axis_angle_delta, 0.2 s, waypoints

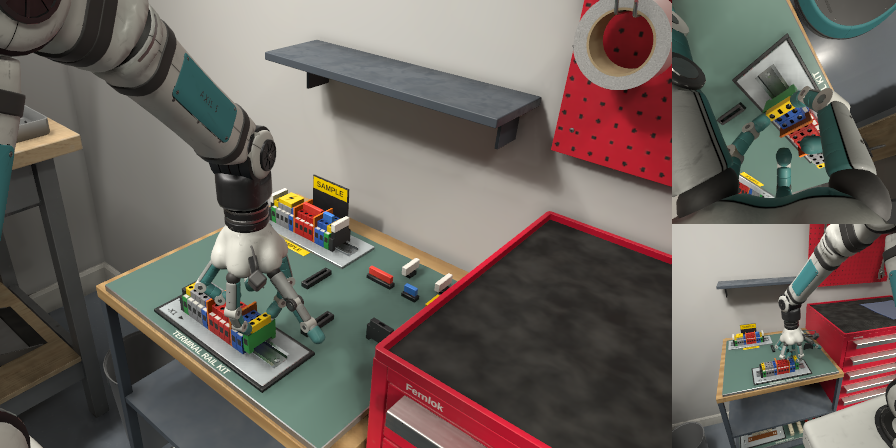R 505 99 82, -2 -6 -100, 6 100 -6, 103, tips 0 -125 122, 25 -8 148, 16 22 108, -16 22 108, -24 -9 148. Base. Camera 4 -411 650, 70 51 -50, 61 -80 3

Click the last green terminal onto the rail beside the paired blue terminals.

position: 0.0 0.2 -1.5; rotation: -0.43 -0.72 -0.54 1.1; gripper: 10.4; thumb: 0.0 0.0 0.0; index: -1.0 0.0 -0.4; middle: 0.0 0.0 0.0; ring: 0.0 0.0 0.0; little: 0.9 0.1 -0.4
base: 0.0 0.0 0.0
